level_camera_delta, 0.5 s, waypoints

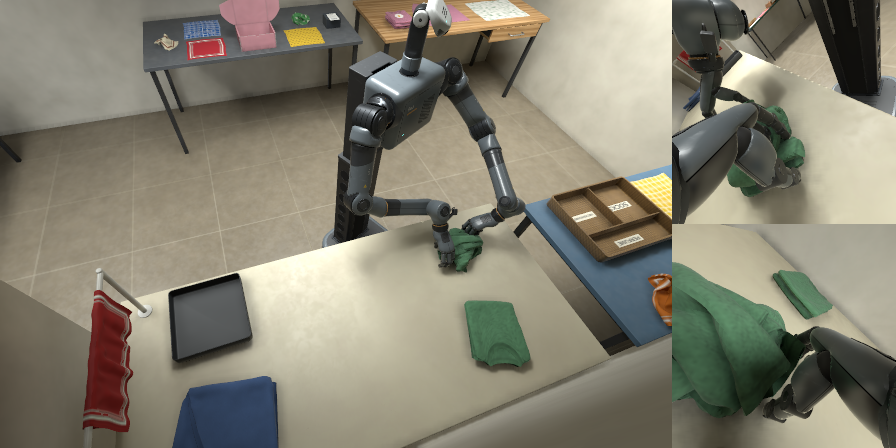R 506 1230 742, 0 100 0, 34 1 -94, 73, tips 17 2 123, 28 91 125, 6 92 125, -17 92 121. L 664 1228 863, 0 100 -1, 99 0 15, 30, tips 17 -15 124, 26 -78 125, 6 -44 75, -13 -41 67. Base. Camera 1252, 3 81 59, 100 -4 0

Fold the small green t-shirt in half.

R500505500500501500501t500500500i500500500m500500500r500500500 L500504500500500500501t500500500i500500500m500500499r500500500 B500500499
